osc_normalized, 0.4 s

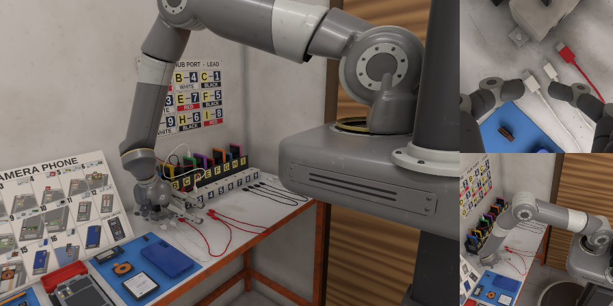R 649 97 816, 23 -33 -91, -73 -68 6, 27, tips 0 -26 158, 30 125 157, 0 24 160, -30 122 159. Base. Camera -108 535 1267, 68 -68 -27, -72 -70 -4

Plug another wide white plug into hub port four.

[0.000, 0.000, -0.013, 0.000, 0.000, 0.000, 0.65, 0.000, 0.000, 0.000, 0.000, 0.000, 0.000, 0.000, 0.000, 0.000, 0.000, 0.000, 0.000, 0.000, 0.000, 0.000]
